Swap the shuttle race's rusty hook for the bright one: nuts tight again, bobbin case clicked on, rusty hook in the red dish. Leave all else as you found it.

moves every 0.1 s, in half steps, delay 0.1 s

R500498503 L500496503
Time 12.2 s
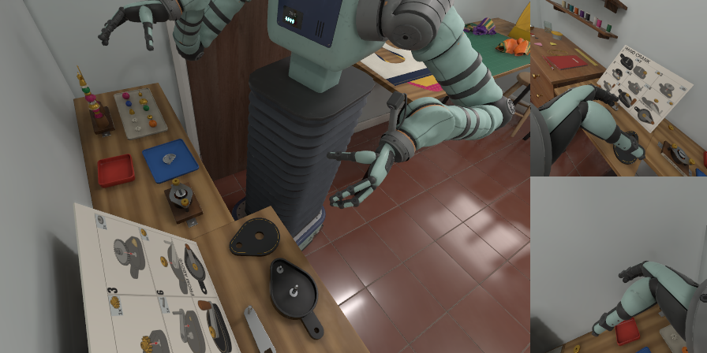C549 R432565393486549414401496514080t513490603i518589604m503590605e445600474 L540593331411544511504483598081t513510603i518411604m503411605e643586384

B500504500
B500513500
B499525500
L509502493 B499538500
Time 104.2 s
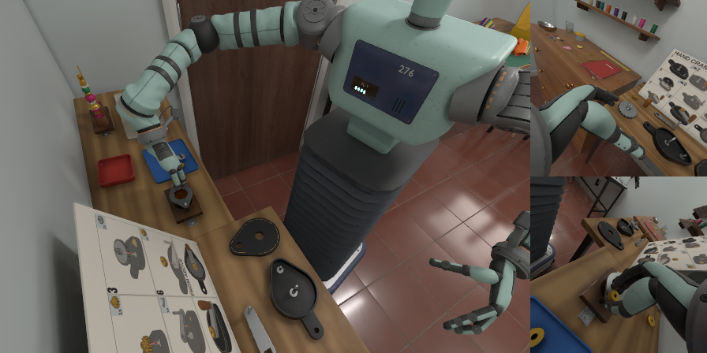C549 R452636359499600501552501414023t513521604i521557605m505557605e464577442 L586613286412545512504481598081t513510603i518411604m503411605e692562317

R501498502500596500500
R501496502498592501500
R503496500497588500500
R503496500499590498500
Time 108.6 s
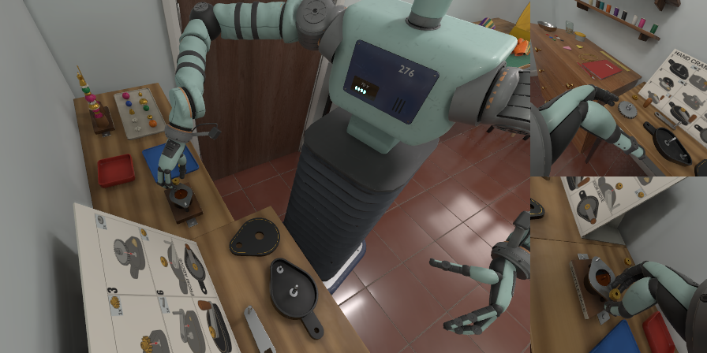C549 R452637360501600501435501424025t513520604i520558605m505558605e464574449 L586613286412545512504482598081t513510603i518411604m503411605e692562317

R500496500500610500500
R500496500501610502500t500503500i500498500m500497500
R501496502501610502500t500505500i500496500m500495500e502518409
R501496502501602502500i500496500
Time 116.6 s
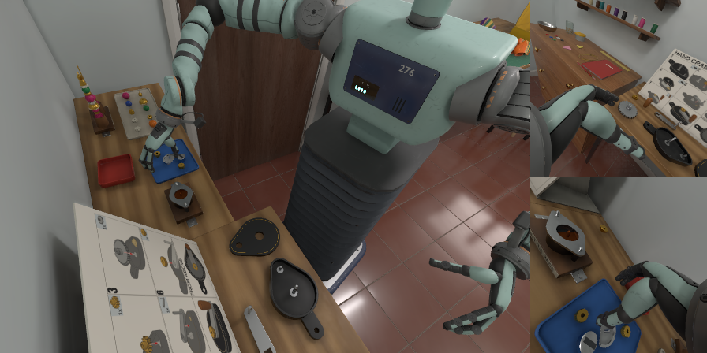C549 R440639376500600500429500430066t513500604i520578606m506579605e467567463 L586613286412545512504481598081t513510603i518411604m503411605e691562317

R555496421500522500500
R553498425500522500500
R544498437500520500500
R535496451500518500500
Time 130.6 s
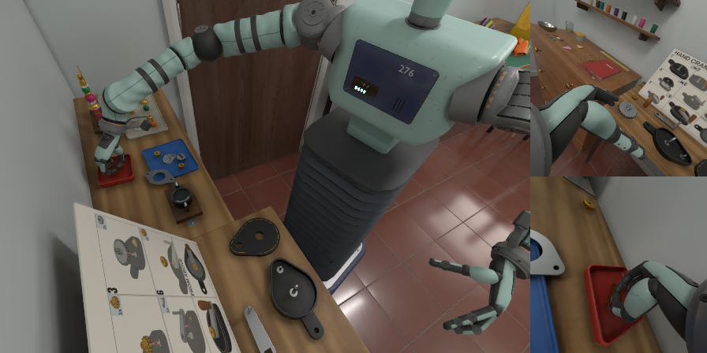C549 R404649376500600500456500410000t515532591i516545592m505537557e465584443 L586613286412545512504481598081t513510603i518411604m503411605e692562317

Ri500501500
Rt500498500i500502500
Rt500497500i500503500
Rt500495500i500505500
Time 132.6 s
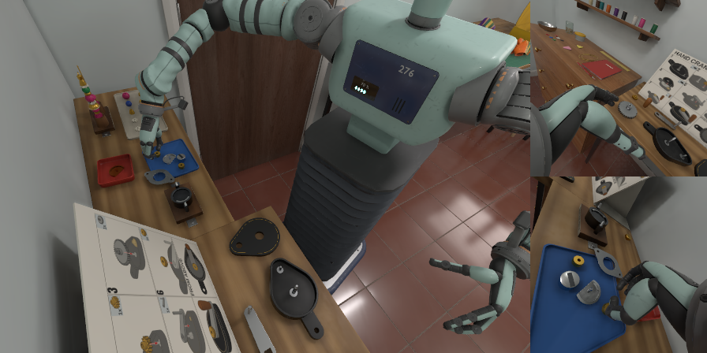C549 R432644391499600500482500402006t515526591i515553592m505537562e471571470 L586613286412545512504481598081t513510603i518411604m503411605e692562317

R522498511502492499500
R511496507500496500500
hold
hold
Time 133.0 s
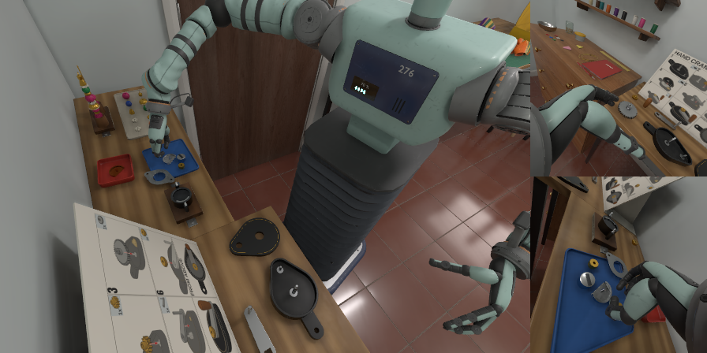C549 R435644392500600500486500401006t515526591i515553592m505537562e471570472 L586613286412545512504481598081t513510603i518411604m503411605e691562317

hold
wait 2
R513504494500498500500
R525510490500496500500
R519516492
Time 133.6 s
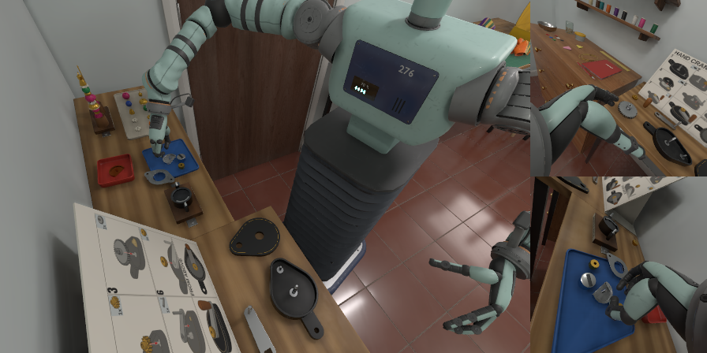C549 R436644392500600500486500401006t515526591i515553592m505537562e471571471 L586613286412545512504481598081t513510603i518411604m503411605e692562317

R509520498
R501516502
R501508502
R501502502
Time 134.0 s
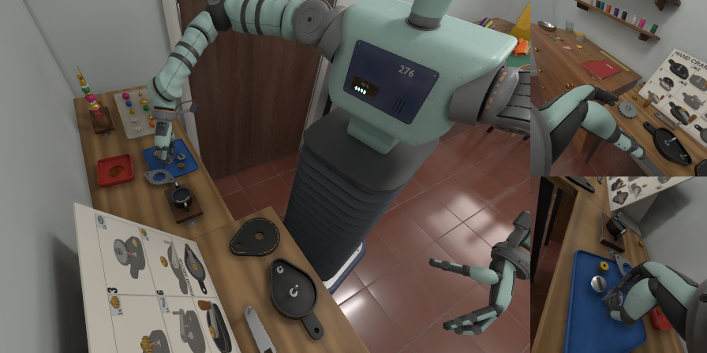C549 R438649390500600500488500401006t515526591i515553592m505537562e471573471 L586613286412545512504481598081t513510603i518411604m503411605e692562317

hold
hold
Rt500503500i500497500
Rt500505500i500494500
hold
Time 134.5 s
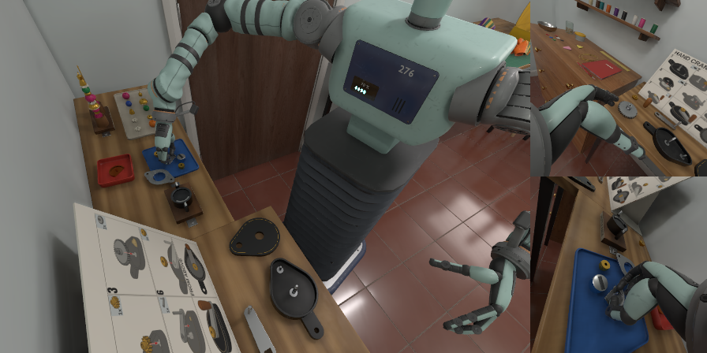C549 R438649390500600500488500401005t515527591i515551592m505537562e471574471 L586613286412545512504481598081t513510603i518411604m503411605e692562317

Ri501494500
Rt500503500i501494499
hold
Rt500499499i500498499
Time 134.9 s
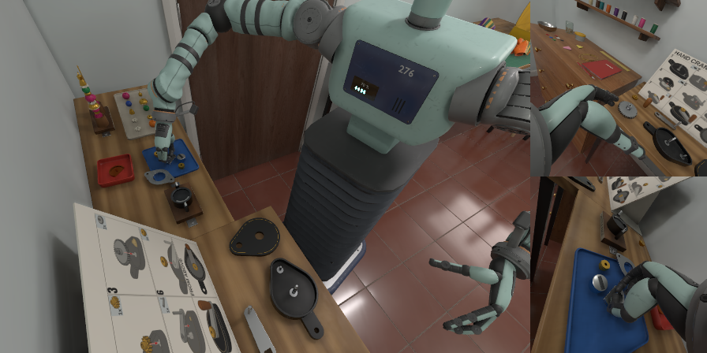C549 R438649390500600500488500401000t515530591i516545592m505537562e471574471 L586613286412545512504481598081t513510603i518411604m503411605e692562317

Rt500502498i500497498m500500499
Rt501503497i501497497m500500497
Rt501505498i501496498
Rm500500497
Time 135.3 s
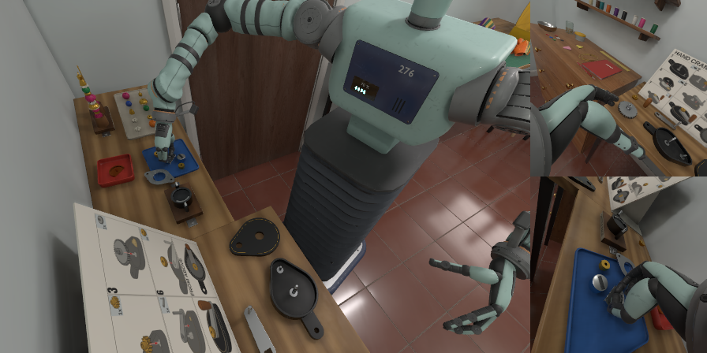C549 R438649390500600500488500401000t515530590i516544592m505537561e471574471 L586613286412545512504481598081t513510603i518411604m503411605e692562317

Rm500500497
hold
Rm500500497
R501494502
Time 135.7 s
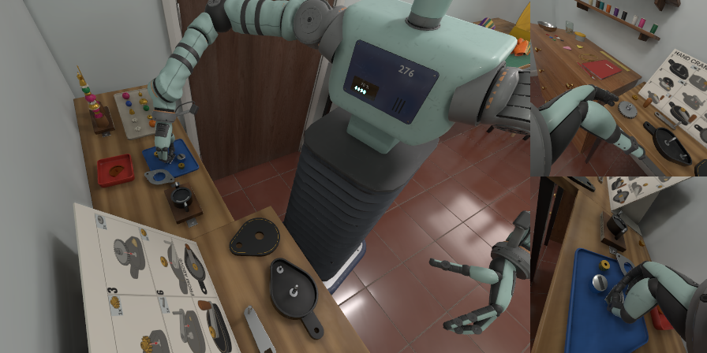C549 R438649390500600500488500401000t515531590i516544592m505537557e471574471 L586613286412545512504481598081t513510603i518411604m503411605e692562317

R501490502
R501486502m500501498
R501484502
R501480502
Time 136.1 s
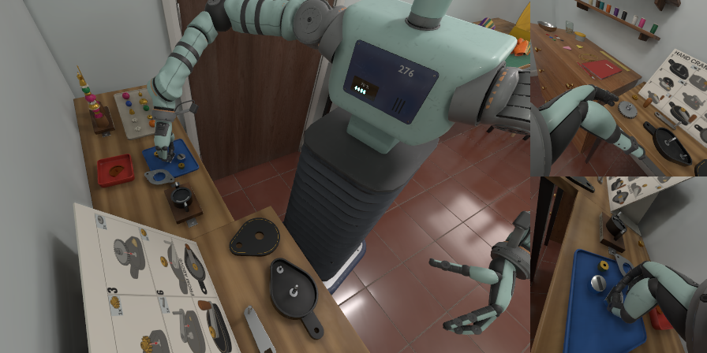C549 R438648390500600500488500401000t515531590i516544592m505537555e471573471 L586613286412545512504481598081t513510603i518411604m503411605e692562317

R503474500500502500500
R503464500500510500500
R502456499500520500500
R507448487500528500500
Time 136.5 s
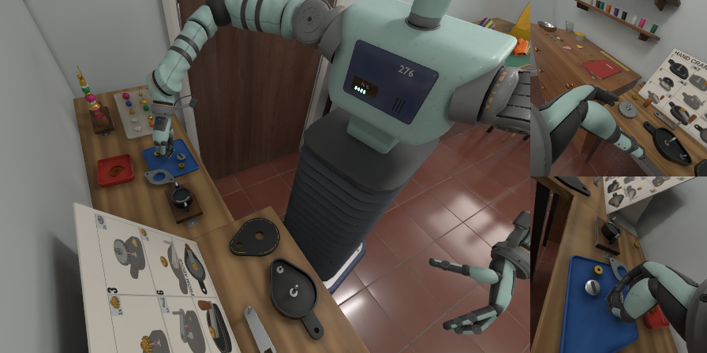C549 R438642390500600500482500402000t515531590i516544592m505538554e472567472 L586613286412545512504481598081t513510603i518411604m503411605e692562317

R518446471500534500500
R530466445499538498500
R537486422499538498500
R541496411500538500500
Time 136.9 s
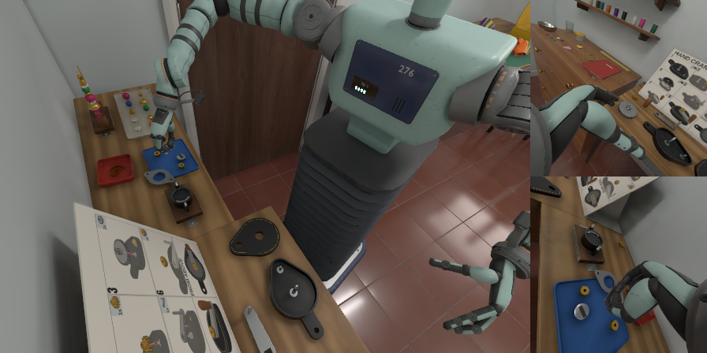C549 R443633381500600500457501410000t515531590i516544592m505538554e469566468 L586613286412545512504482598081t513510603i518411604m503411605e692562317

R541496411500540500500
R541494414498540501500e480548417
R539496418498538501500e485542410
R535500431500534500500
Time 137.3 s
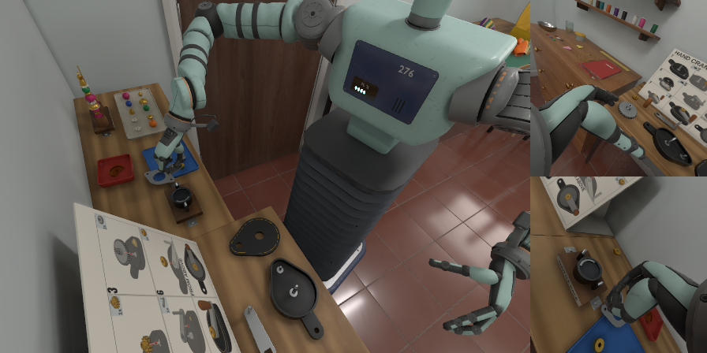C549 R452633361500600500433500426000t515531590i516544592m505538554e465577450 L585613286412545512504481598081t513510603i518411604m503411605e692562317

R529506449500528500500
R516514472498522501500
R507518489498514501500
R502516499500506500500
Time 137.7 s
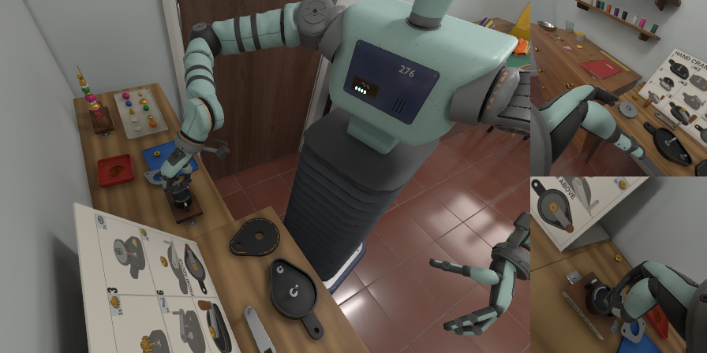C549 R456635352500600500420500439000t515531590i516544592m505538554e465582440 L586613286412545512504481598081t513510603i518411604m503411605e692562317

R500510503
R501504502
hold
hold
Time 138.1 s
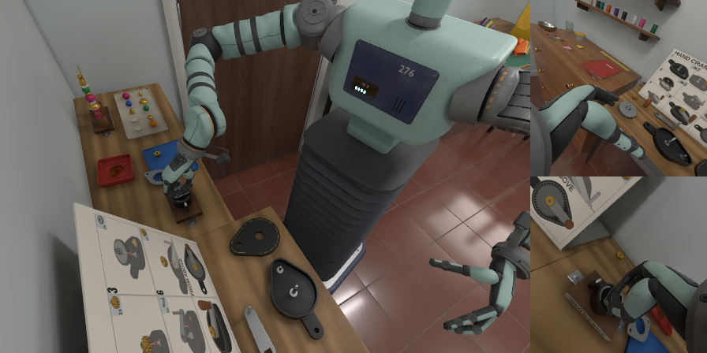C549 R456638351500600500419500442000t515531590i516544592m505538554e465584438 L586613286412545512504481598081t513510603i518411604m503411605e692562317

hold
R500500503499504498500
R501502504
R501504504500504500500
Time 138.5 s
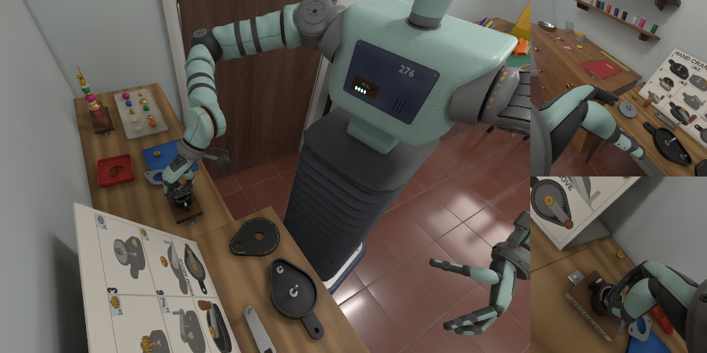C549 R456639351501600500418501443000t515531590i516544592m505538554e465584438 L586613286412545512504481598081t513510603i518411604m503411605e692562317

R500504503
R500502503
R500502503
R498502504
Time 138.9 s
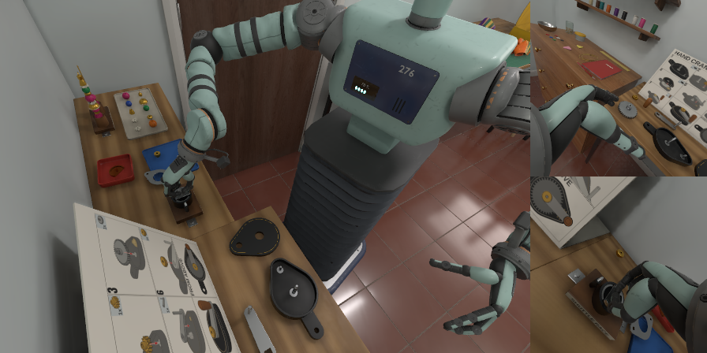C549 R456640351500600500417500444000t515531590i516544592m505538554e466585438 L586613286412545512504481598081t513510603i518411604m503411605e692562317

R499502506
R499500506
R499502506
R501504504
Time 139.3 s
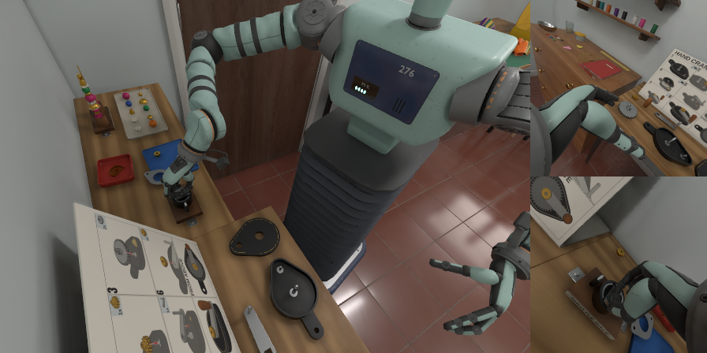C549 R456641352500600500417500444000t515531590i516545592m505538554e466585439 L586613286412545512504481598081t513510603i518411604m503411605e692562317

R501504504t500502499
Rt500501500i500498499
R500498503t500499500i500501500
Rt500498500
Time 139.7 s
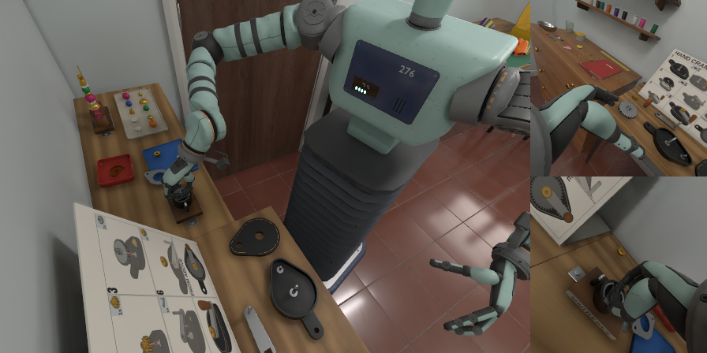C549 R456641352501600500417501444000t515531590i516545592m505538554e466586439 L586613286412545512504481598081t513510603i518411604m503411605e692562317

Rt500497500i500502500
Rt500497500i500502499
Rt499493502i499507500m500500501
Rt499492502i499506500m500499504
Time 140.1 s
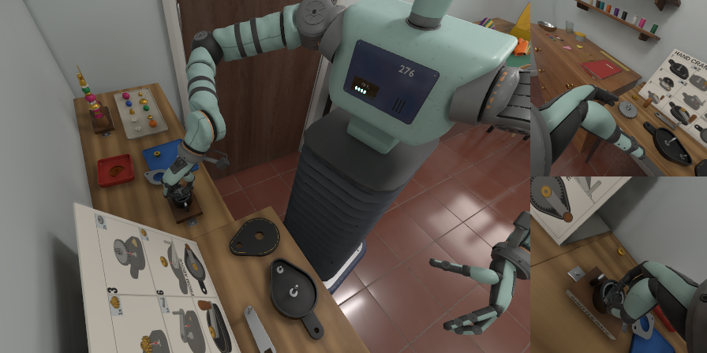C549 R456641352501600500417501444001t515529589i516549592m505538554e466586439 L586613286412545512504481598081t513510603i518411604m503411605e692562317

Rt499492502i499504500m500500505
R501494504t499493501m500500505
R501484504t500494501m500500504
R501476502m500500502
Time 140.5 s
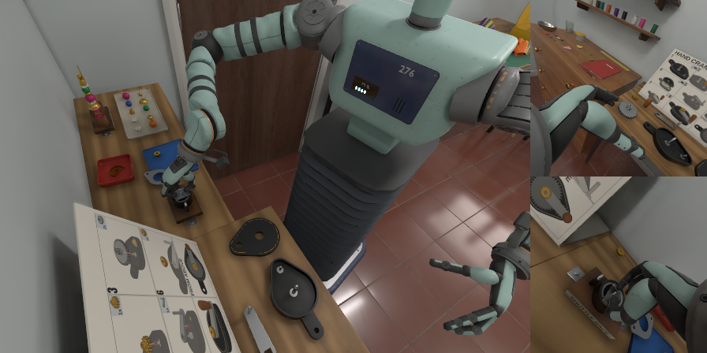C549 R456640352501600500417501444010t514522590i515553592m505537560e465585439 L586613286412545512504481598081t513510603i518411604m503411605e692562317

R501474502t500501500m500500502
R501480502t500505499
hold
Rt500504500
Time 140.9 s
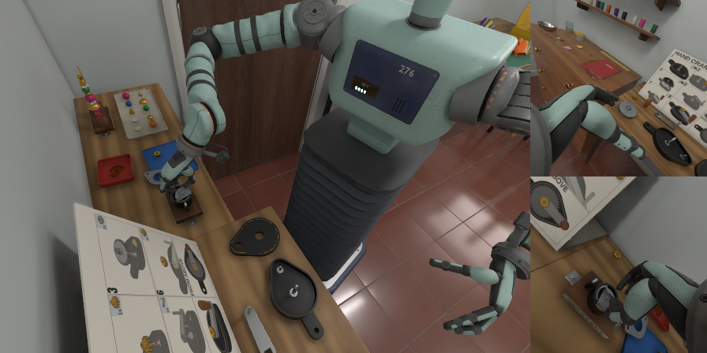C549 R456636352500600500417500444009t515523590i515553592m505537561e465583439 L586613286412545512504481598081t513510603i518411604m503411605e692562317

Rm500499501
hold
Rt500499502i500502502m500500502
Rt500492508i499510509m499501511
Rt500479513i501523513m499512529
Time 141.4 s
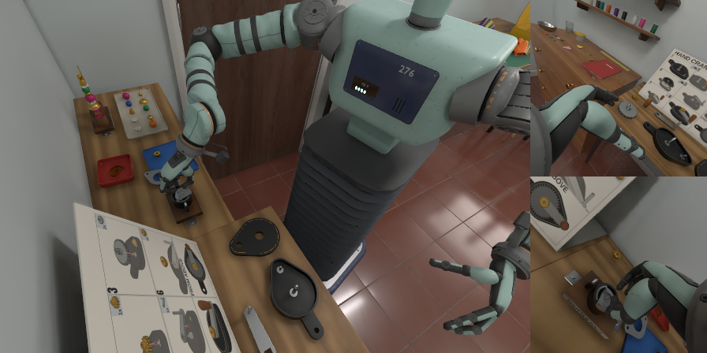C549 R456636352500600500417500444009t515524593i515556595m505536565e465583439 L586613286412545512504481598081t513510603i518411604m503411605e692562317

Rt500472512i504531510m498537540
Rt499472505i505525503m500546531
Rt498481500i505514499m501542515
Rm502524502
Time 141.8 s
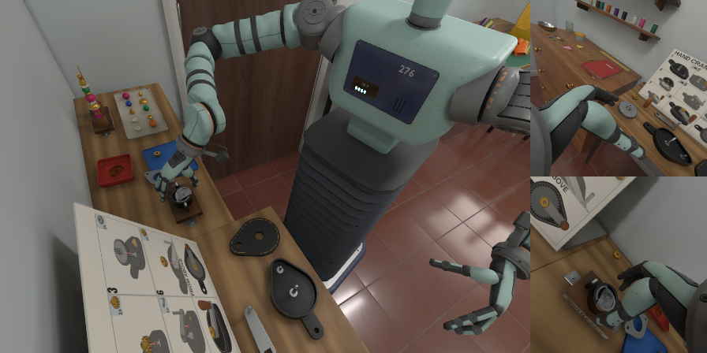C549 R456636352500600500417500444070t514496604i518587605m504572605e465583439 L586613286412545512504481598081t513510603i518411604m503411605e692562317

Rm501511500
hold
Rt500499500m500502500
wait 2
Ri498501500m500491500
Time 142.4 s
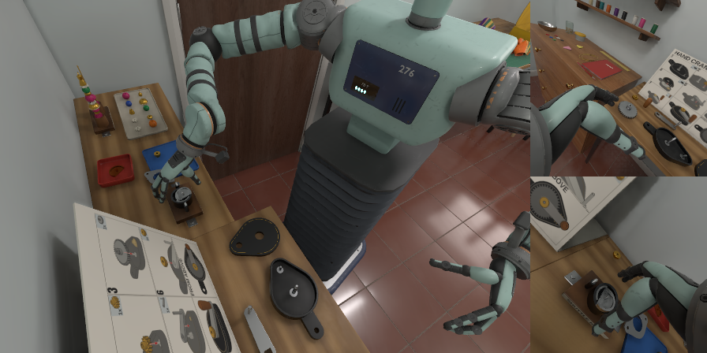C549 R456636352500600500417500444080t513489603i520589604m505589605e465583439 L586613286412545512504481598081t513510603i518411604m503411605e692562317

Ri496500500m499469493
Ri494500499m499453474
Ri494500499m500458462
Rm501477468
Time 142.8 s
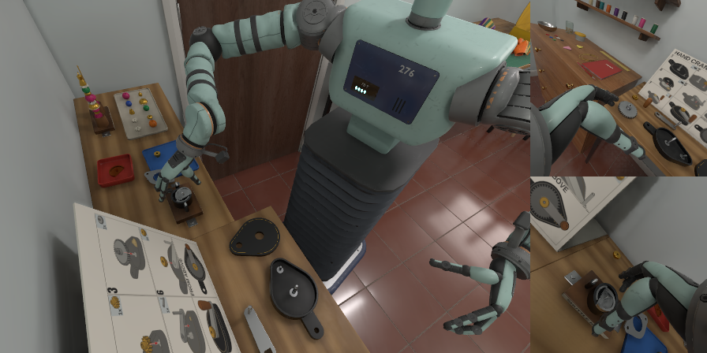C549 R456636352500600500417500444067t513489603i515588605m504551591e465583439 L586613286412545512504481598081t513510603i518411604m503411605e692562317

Rm501493483
Rm500498494
Ri500504499m500499495
Rt500504501i500496500
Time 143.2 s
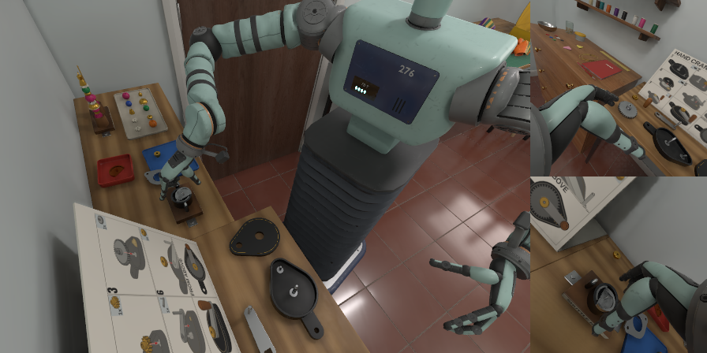C549 R456636352500600500417500444059t513489603i513585605m505537566e465583439 L586613286412545512504481598081t513510603i518411604m503411605e692562317

R501498502500500497500t500508500i500490493
R501500502505500493500t500511496i500488491
R501500502508500491500t500513490i500492488m500500499
R502500499508500488500t500513487i501493489
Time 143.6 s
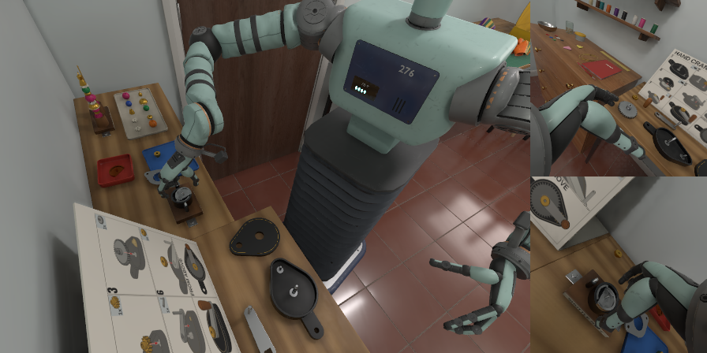C549 R456637352504600503417505444043t513499602i513573599m505536563e465583438 L586613286412545512504481598081t513510603i518411604m503411605e692562317

R502500499507500489500t500511490i500497494
R503500500504500492500t500504495i500496497
Rt500503498i500497499
Ri501496499
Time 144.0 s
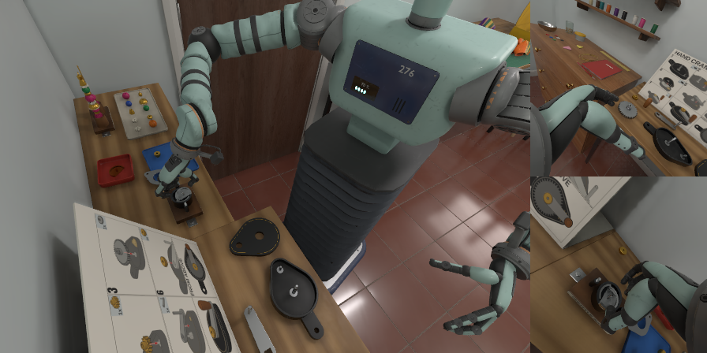C549 R457637352511599507418513444028t513511591i513568591m505536562e465582436 L586613286412545512504481598081t513510603i518411604m503411605e692562317

R500496503500500500500i500499500
Rt501508499i501495500
Rt501512500i501490501
Ri501488501
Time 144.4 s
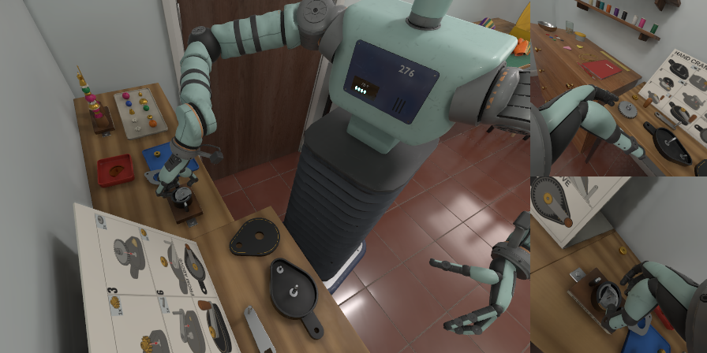C549 R457637352511599507418513444022t514515591i514564591m505536562e465582436 L586613286412545512504481598081t513510603i518411604m503411605e692562317

Rt501507500i501495500
Ri501495500
Rt500502500i500499500
Rt499494499i500495499m500500499
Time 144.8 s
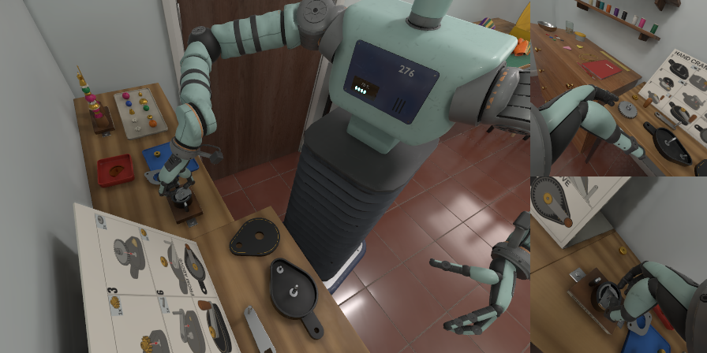C549 R457637352511599507418513444008t515524591i515554592m505536562e465582436 L586613286412545512504481598081t513510603i518411604m503411605e692562317

Rt500495500i500499500m500501500
Rt500502500i500499500
Rt500503499i500499499m500500501
Rt500501500i500499500
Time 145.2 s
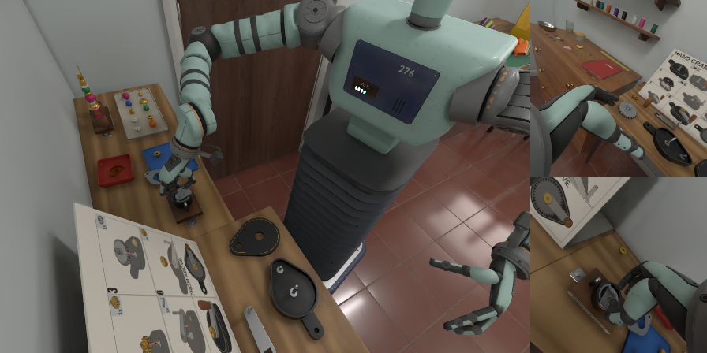C549 R457637352511599507418513444009t514523591i515553592m505537562e465582436 L586613286412545512504481598081t513510603i518411604m503411605e692562317

Rt500503500i500499500
R501502502t500501500i500498500m500500499
R502508503t500501500i500501500m500501500
R501510504t500502500i500501500m500501500
R501510504m500500501
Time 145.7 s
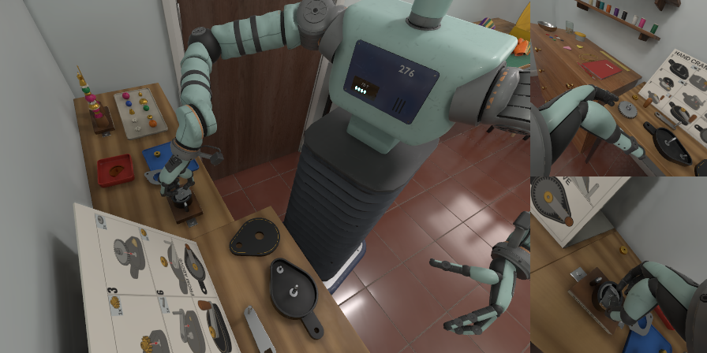C549 R457638352511599507418513444007t514525590i515552592m505537562e465583436 L586613286412545512504481598081t513510603i518411604m503411605e692562317

R502508503
R502506503
R501504502
hold
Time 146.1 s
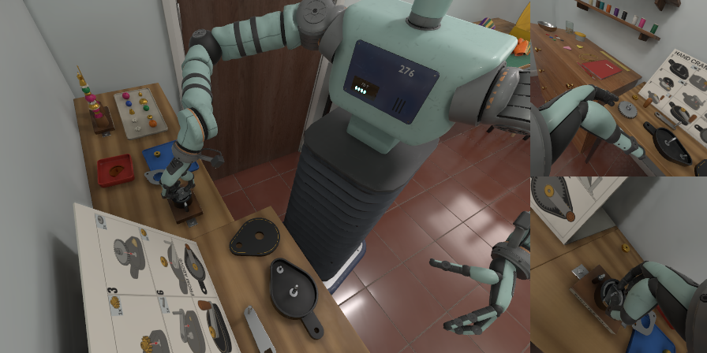C549 R457641352511599507418513444006t514526591i515553592m505537563e465584436 L586613286412545512504481598081t513510603i518411604m503411605e692562317

hold
Rt500501500i500498500
Rt500504500i500495500
hold
Ri500495500
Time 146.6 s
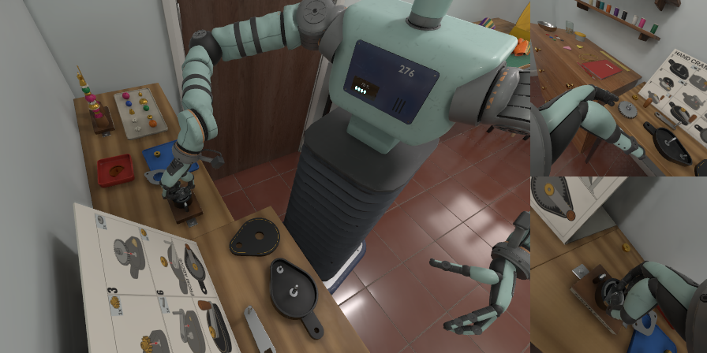C549 R457641352511599507418513444001t514529591i515550592m505537563e465584436 L586613286412545512504481598081t513510603i518411604m503411605e692562317

Rt500503500i500495500
Ri501495500
Rt500503500i501495500
Rt500500499i500498499m500500499
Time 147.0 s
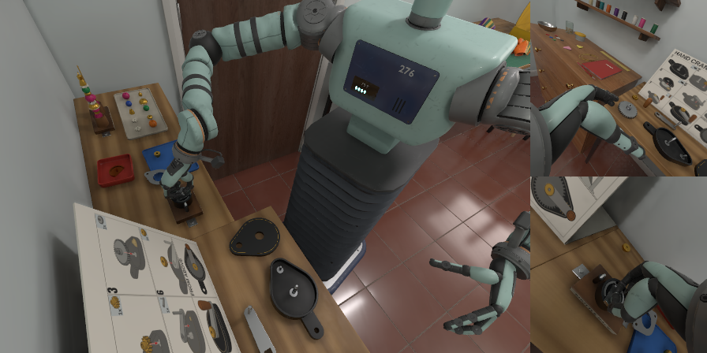C549 R457641352511599507418513444000t514531591i516545593m505536563e465584436 L586613286412545512504481598081t513510603i518411604m503411605e692562317

Rt501502498i501497497m500500497
hold
Rt501505498i501496498m500500497
Rm500500497
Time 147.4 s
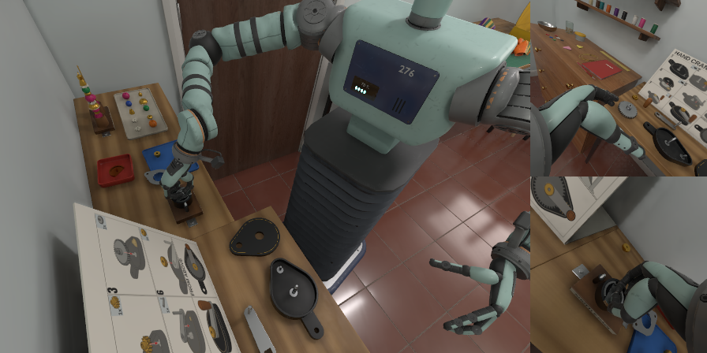C549 R457641352511599507418513444000t515531590i516545591m505537560e465584436 L586613286412545512504481598081t513510603i518411604m503411605e692562317

hold
Rm500500497
R500496503500506500500
R500496503500514500500
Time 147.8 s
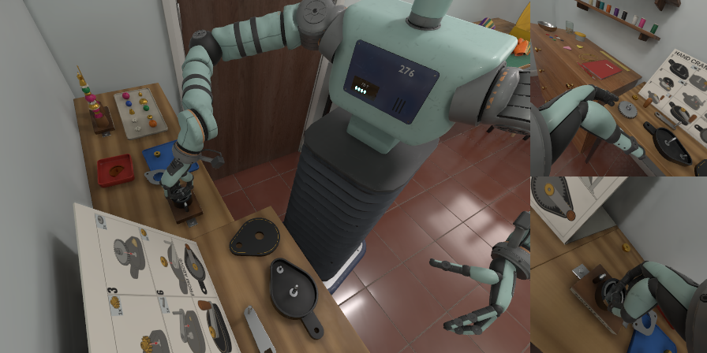C549 R457641352511599507417513446000t515531590i516545592m505537556e465584436 L586613286412545512504481598081t513510603i518411604m503411605e692562317

R498496501500514500500m500500498
R496496501500508500500
R496496501
R496496501
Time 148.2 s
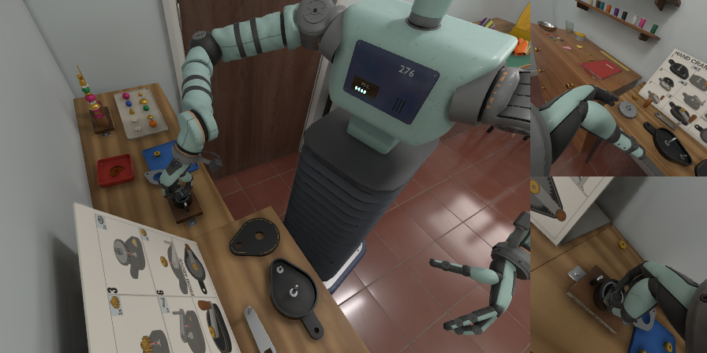C549 R456641352512599506413513452000t515531590i516545592m505537555e465584435 L586613286412545512504481598081t513510603i518411604m503411605e692562317

R497498502498500504500
R500500503497500510500
R501500502496498514500
R501500502493498513500
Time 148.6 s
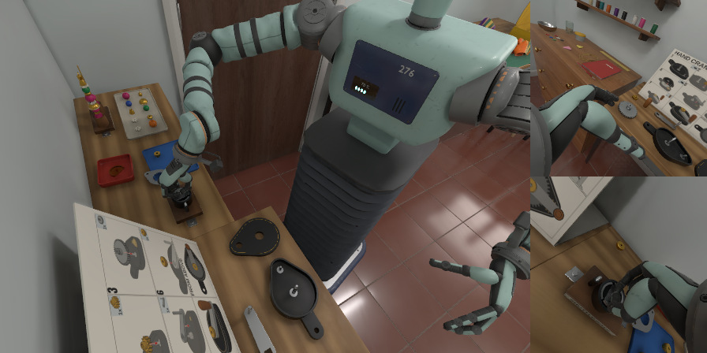C549 R455641352505600505413507451000t515531590i516545592m505537554e465585436 L586613286412545512504481598081t513510603i518411604m503411605e692562317

R502500503493498513500
R502500503495498509500
R501500502497500505500
hold
